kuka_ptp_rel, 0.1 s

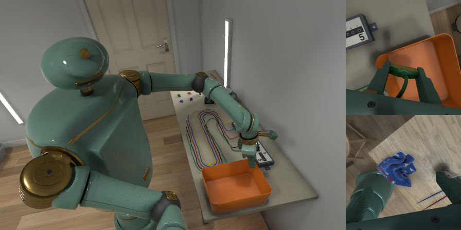R joints 55 -18 58 110 54 157 38, 388 -418 207, 0 0 -100, 0 -100 0, 110. L joints 82 29 -93 80 97 -86 69, 562 161 159, 20 -1 -98, -18 -98 -3, 44. Torso joints 421. Base. Camera 453 -424 839, -28 76 -59, 96 24 -14

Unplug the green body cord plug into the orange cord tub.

L: PTP_REL {A1 -0.48, A2 -1.69, A3 0.03, A4 0.79, A5 0.09, A6 -0.20, A7 -1.53}
L: GRIP(34.2)
